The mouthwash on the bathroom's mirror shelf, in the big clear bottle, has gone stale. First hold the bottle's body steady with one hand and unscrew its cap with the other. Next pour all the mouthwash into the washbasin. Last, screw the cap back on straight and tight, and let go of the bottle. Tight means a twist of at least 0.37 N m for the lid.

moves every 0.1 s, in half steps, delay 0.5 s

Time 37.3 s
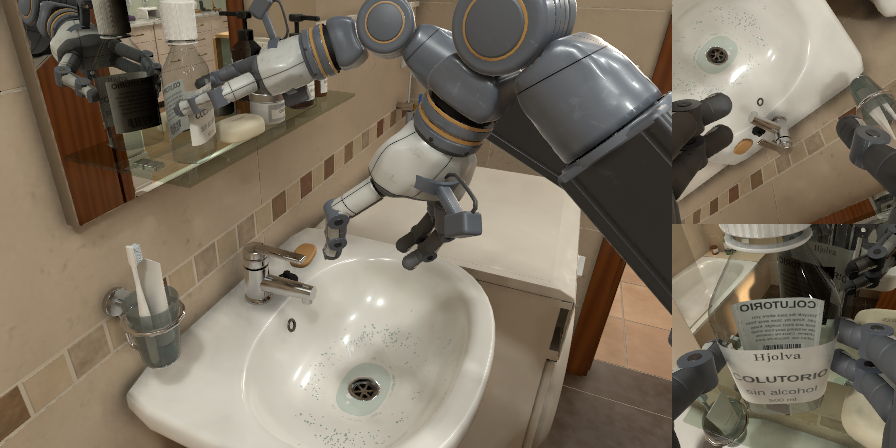C529 R452541400407535509510500600066t500455645i512538647m488537647e531530387 L505566353467590528409477467068t500544645i512458647m488458646e540526323

Rt500486500
Rt500493500
hold
Rm500501500
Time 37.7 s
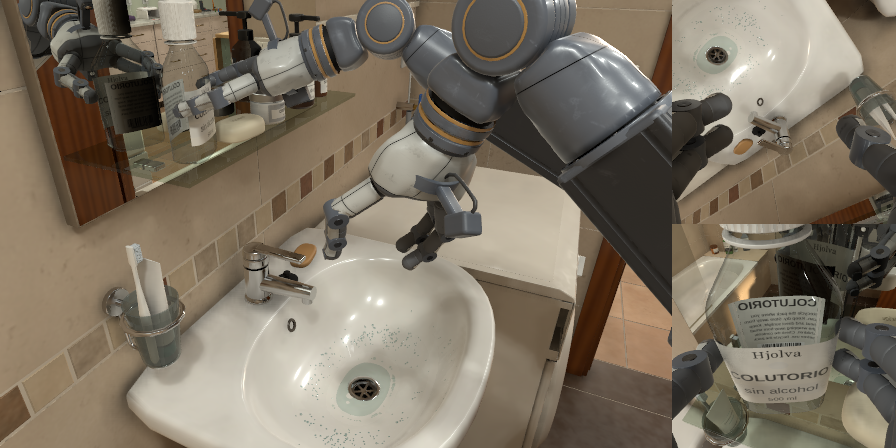C529 R452541400407536509510500600079t500449645i512545647m488545647e531530387 L505566353467590528409477467068t500544645i512458647m488458646e540526323

Rt500501500
hold
hold
hold
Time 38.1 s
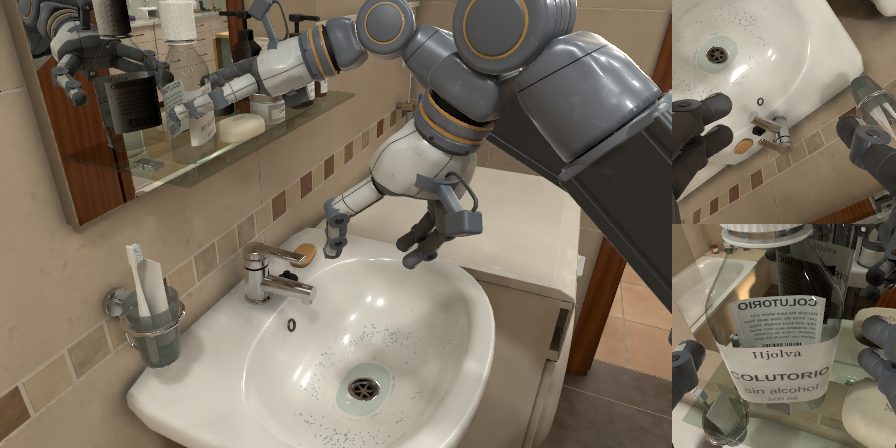C529 R452541400407536509510500600102t500439645i512559647m488559647e531530387 L505566353467590528409477467068t500544645i512458647m488458646e541526323

hold
hold
hold
R507496499
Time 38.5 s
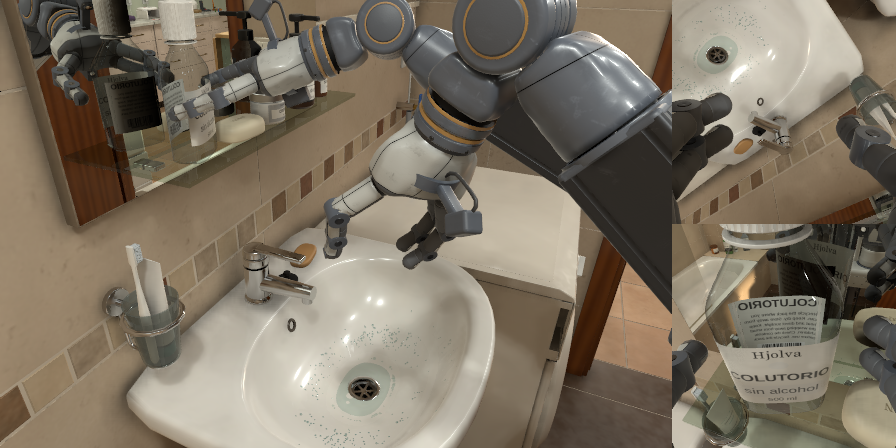C529 R452541400407536509510500600102t500440645i512559647m488559647e531530387 L505566353467590528409477467068t500544645i512458647m488458646e541526323

R513496499
R525494497
R540492494
R557490494 L501498499
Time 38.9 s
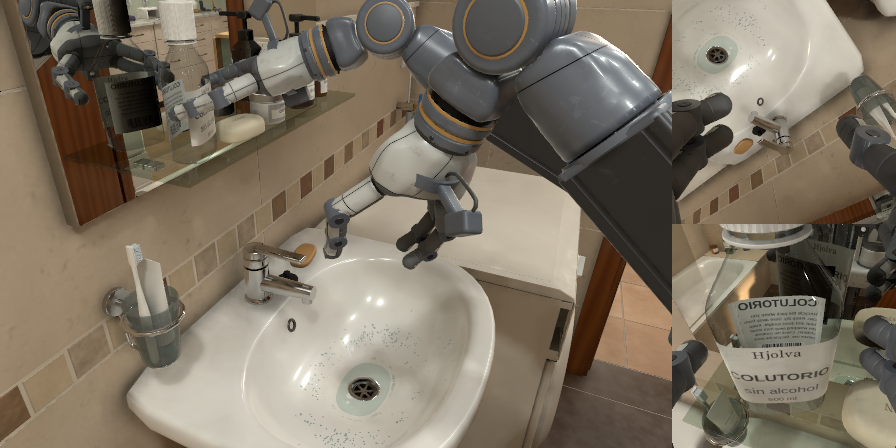C529 R452541400407536509510500600102t500440645i512559647m488559647e531530387 L505566353467590528409477467068t500544645i512458647m488458646e541526323

R572488493
R581486493
R582488492
R575488493
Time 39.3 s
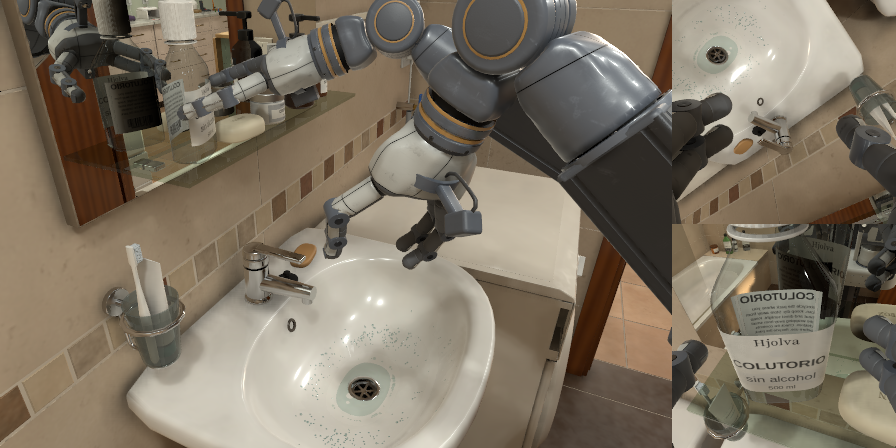C529 R457540400407535509510500600102t500440645i512559647m488559647e535530387 L505566353467590528409477467068t500544645i512458647m488458646e541526323

R562490494
R547490496
R530494496
R517496497
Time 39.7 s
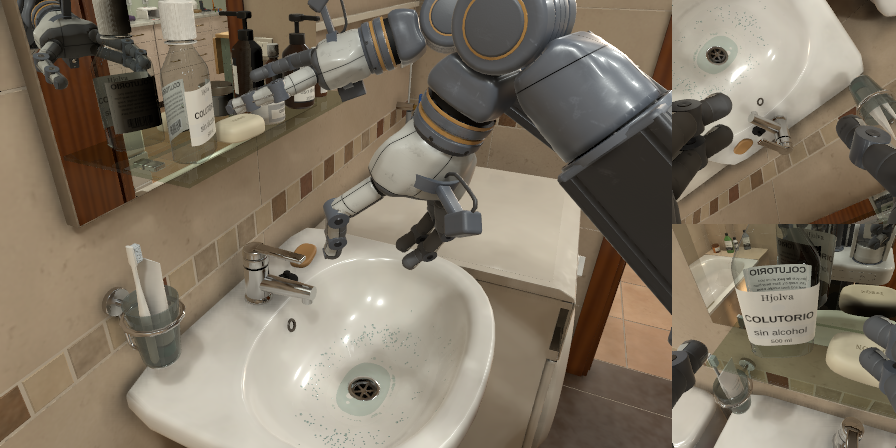C529 R474538398407535509510500600102t500440645i512559647m488559647e551529385 L505566353467590528409477467068t500544645i512458647m488458646e540526323

hold
hold
hold
hold
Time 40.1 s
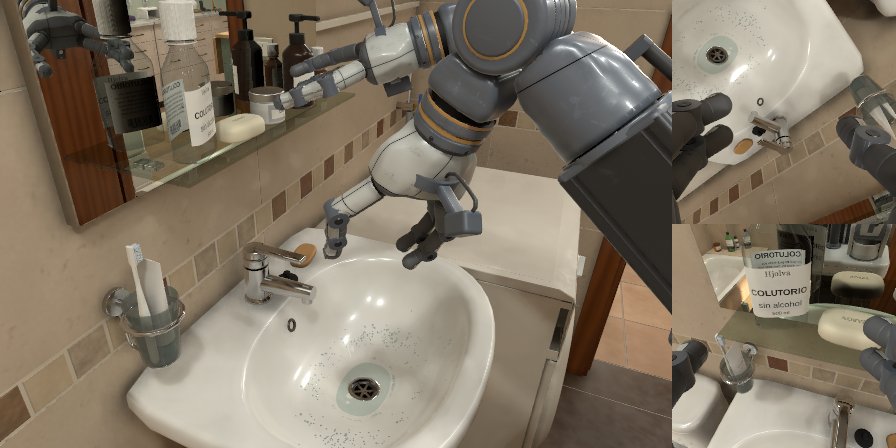C529 R484537398407535509510500600102t500440645i512559647m488559647e560529384 L505566353467590528409477467068t500544645i512458647m488458646e540526323

hold
hold
hold
hold
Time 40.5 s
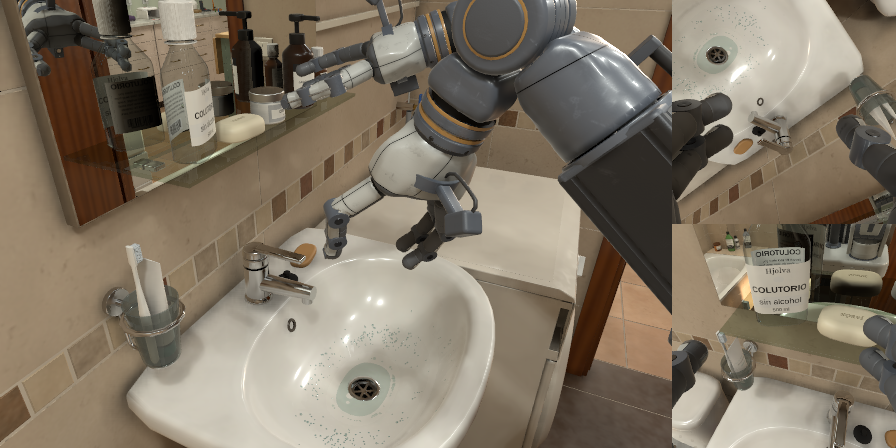C529 R485537398407536509510500600102t500440645i512559647m488559647e561529383 L505566353467590528409477467068t500544645i512458647m488458646e540526323

hold
hold
hold
hold
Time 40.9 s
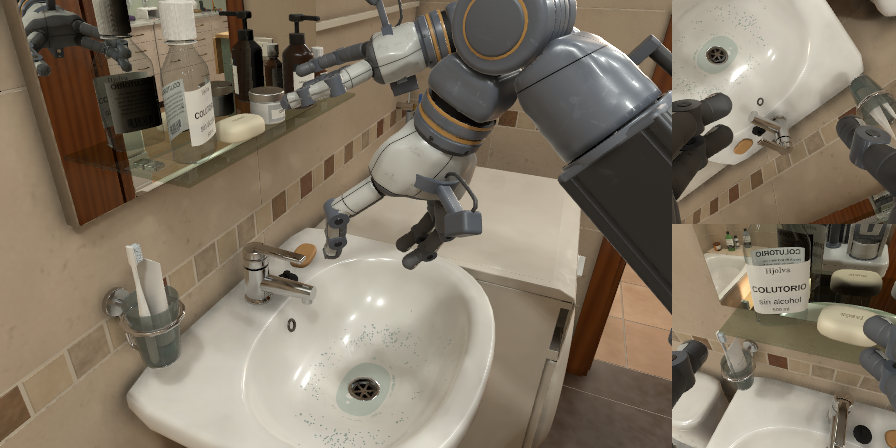C529 R485537398407536509510500600102t500440645i512559647m488559647e561529383 L505566353467590528409477467068t500544645i512458647m488458646e540526323

hold
hold
hold
hold
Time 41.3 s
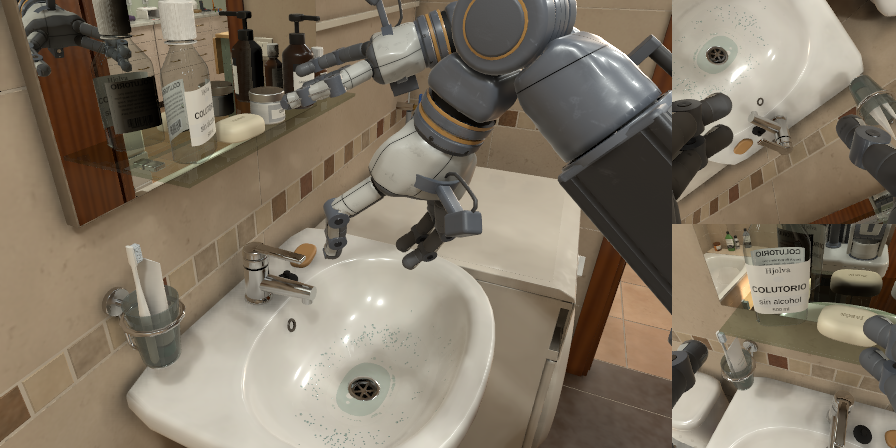C529 R485537398407536509510500600102t500440645i512559647m488559647e561529383 L505566353467590528409477467068t500544645i512458647m488458646e540526323

hold
hold
hold
hold
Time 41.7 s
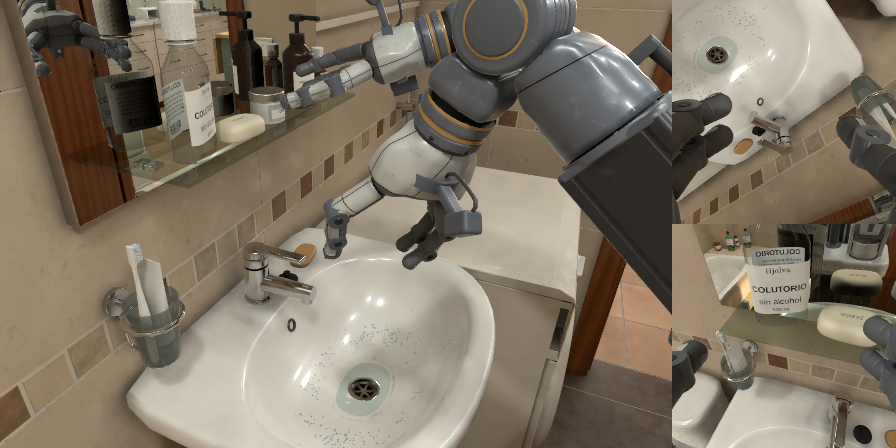C529 R485537398407536509510500600102t500440645i512559647m488559647e561529383 L505566353467590528409477467068t500544645i512458647m488458646e540526323

done
